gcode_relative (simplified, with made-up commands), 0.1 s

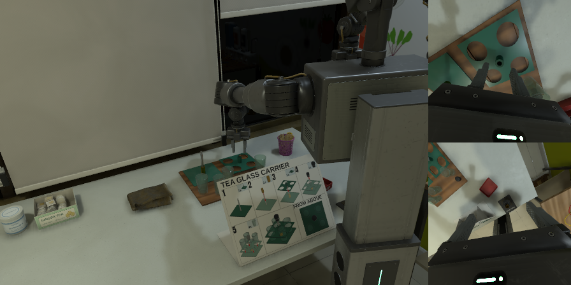R 380 -71 491, 0 0 -100, 0 -100 0, 110. L 622 336 93, 0 0 -100, -33 -94 0, 46. Base. Camera -916 509 913, 90 -3 -44, -7 -100 -7

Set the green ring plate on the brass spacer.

T2 G91 G1 X0.1 Y0.0 Z-6.6
